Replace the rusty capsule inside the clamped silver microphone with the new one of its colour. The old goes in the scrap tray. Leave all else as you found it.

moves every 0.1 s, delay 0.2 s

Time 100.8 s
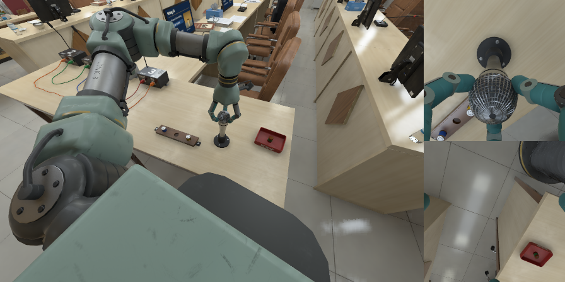C554 R618554262500600500414500552142t500418647i571541647m429541647e615492191 L510602351499600500564500423044t500528646i527484646m474485646e440533350 E531554

L498499499500561500500
L498499499500558500500
L498499499500540500500
L498499499500519500500
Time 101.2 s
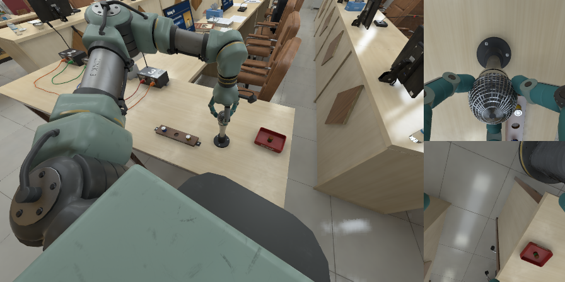C554 R618554262500600500414500552142t500418647i571541647m429541647e615492191 L510602351500600500492500400044t500528646i527484646m474484646e440530349 E531554

hold
hold
hold
Lt500489496i485509494m515509494
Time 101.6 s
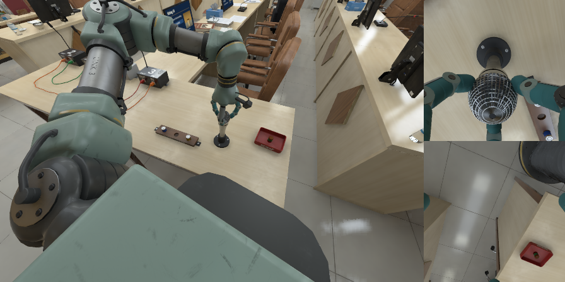C554 R618554262500600500414500552142t500418647i571541647m429541647e615492191 L510602351500600500475500403044t500529646i527484646m474484646e440530349 E531554

Lt500501500i499500500m501500500
Lt500501500i501499500m499499500
L499499500500498500500t500502500i502499500m498499500
L499499500500490500500t500503500i502499500m497499500
L499499500500478500500t500506500i503498500m496499500
L499499500500461500500m497499500
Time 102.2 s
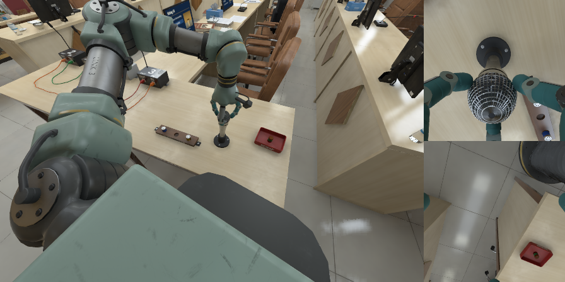C554 R618554262500600500414500552142t500418647i571541647m429541647e615492191 L510602351500600500483500402052t500532646i530482646m471482646e440530349 E531554

L499499500500445500500i501500500
L499498499500436499500
L500499499501434499500
L499498499500433500500
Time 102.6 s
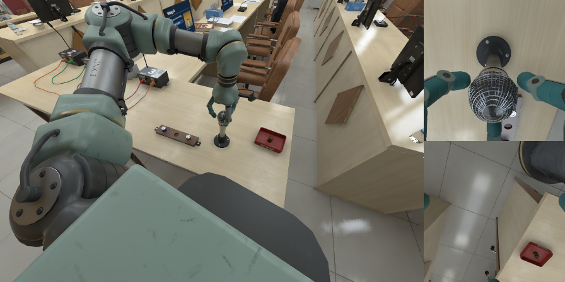C554 R618554262500600500414500552142t500418647i571541647m429541647e615492191 L510602351500600500540500408057t500536646i532481646m469482646e440533350 E531554

L499499500500433500500
L499498500500433500500
L499499499500433500500
L499499499500433500500
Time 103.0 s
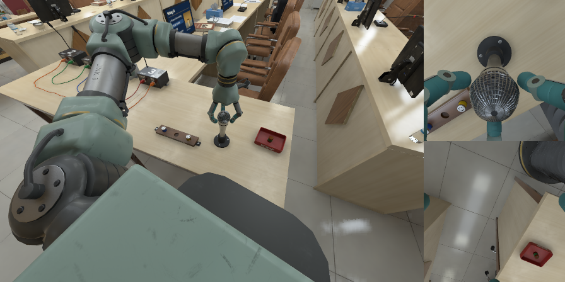C554 R618554262500600500414500552142t500418647i571541647m429541647e615492191 L510601351500600500596500471057t500536646i532482646m468482646e440536350 E531554

L499499499500433500500
L500498499501433500500
L500498500501433500500
L500499499500433500500
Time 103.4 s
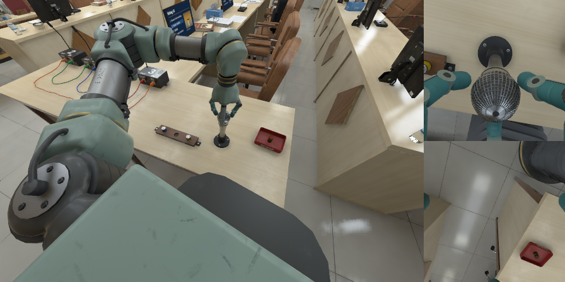C554 R618554262500600500414500552142t500418647i571541647m429541647e615492191 L510601351500600500578500563057t500536646i532482646m468482646e439540351 E531554

L499499499500433500500
L499499499500433500500
L499498500500433500500
L499499499500433500500
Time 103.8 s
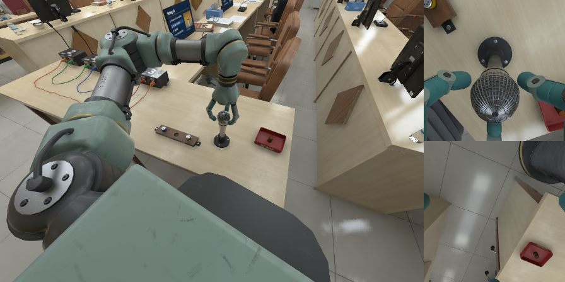C554 R618554262500600500414500552142t500418647i571541647m429541647e615492191 L510601351500600500514500599057t500536646i532482646m468482646e440545351 E531554

L499499500501433500500
L499499499501433500500
L499499499500433500500
L500498499500433499500
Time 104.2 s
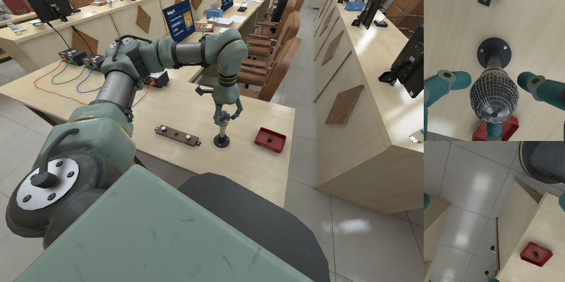C554 R618554262500600500414500552142t500418647i571541647m429541647e615492191 L510601351500600500433499575057t500536646i532482646m468482646e440550352 E531554

L500498500500437499500
L499499500500457500500
L499499499500480500500
L499499499500495500500
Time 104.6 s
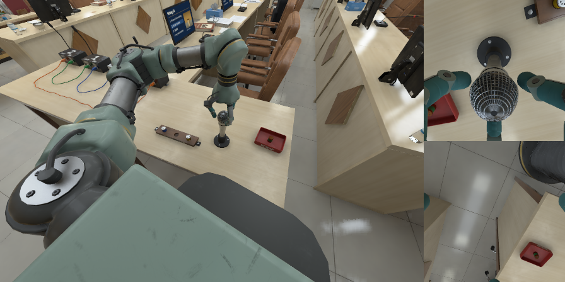C554 R618554262500600500414500552142t500418647i571541647m429541647e615492191 L510601351500600500400500507057t500536646i532482646m468482646e441555352 E531554

hold
hold
Lt500496500i496502500m504502500
hold
Lt500496500m504502500
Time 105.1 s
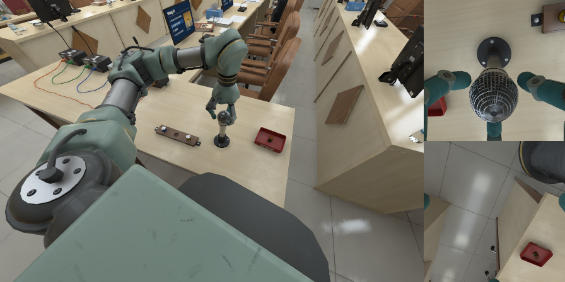C554 R618554262500600500414500552142t500418647i571541647m429541647e615492191 L510601351500600500400500502056t500536646i531482646m469482646e441556352 E531554

Lt500496500i496502500m504502500
L499499499500501500500t500496500m504502500
L499499499500503500500t500499500i501500500m499500500
L499499499500513500500t500494498i492505497m509505497
L499499499500525500500t500487495i482510493m518511492
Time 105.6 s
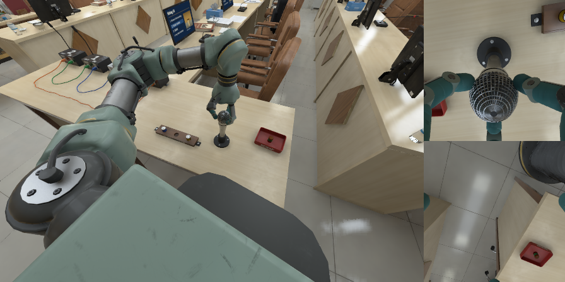C554 R618554262500600500414500552142t500418647i571541647m429541647e615492191 L510601351500600500400500503047t500531647i528484647m473484647e441555352 E531554

L499499499500540500500t500481493i476514489m526514488
L499498499500552500500t500482493
L499498499500558500500
L499498499500560500500
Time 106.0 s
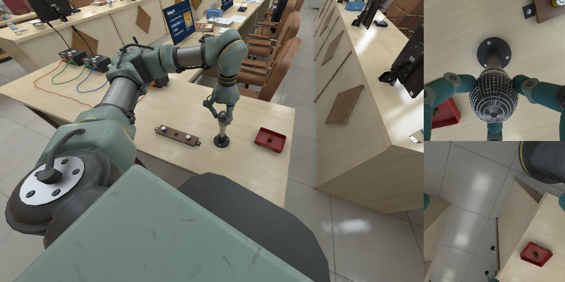C554 R618554262500600500414500552142t500418647i571541647m429541647e615492191 L510601351500600500408500539044t500529646i526485646m473485646e440552352 E531554

L499498499500561500500
L499498499500561500500
L499498499500561500500
L499498499500561500500
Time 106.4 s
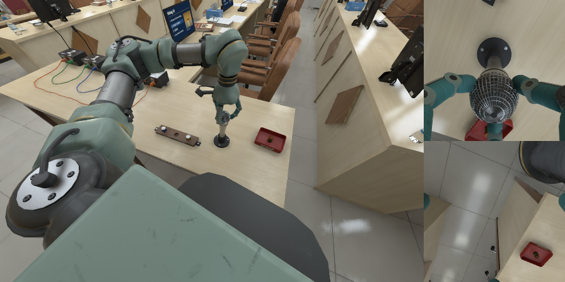C554 R618554261500600500414500552142t500418647i571541647m429541647e615492191 L510601351500600500471500596044t500529646i526485646m473485646e440547352 E531554

L499498499500561500500
L499498499500561500500
L499498499500561500500
L499498499500561500500m525511489
